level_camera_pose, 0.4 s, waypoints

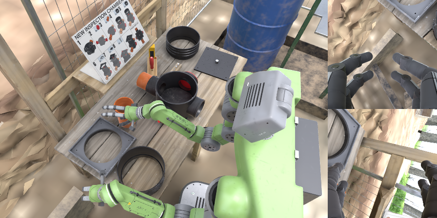R -252 1117 695, -90 42 13, -44 -89 -14, 126, tips 18 -74 147, 18 74 146, -18 74 146, -18 -74 146. L -309 1154 321, -52 82 23, 85 49 17, 33, tips 18 24 146, 18 -25 147, -18 -24 146, -18 24 147. Base. Camera 1474, 0 83 55, 100 0 0
R437779424410542513456411486126t500500500i500500500m500500500r500500500 L423788330448582523585549517033t500500500i500500500m500500500r500500500 B500500500

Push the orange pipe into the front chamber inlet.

R431785425417553520445434448126 Lr500499500
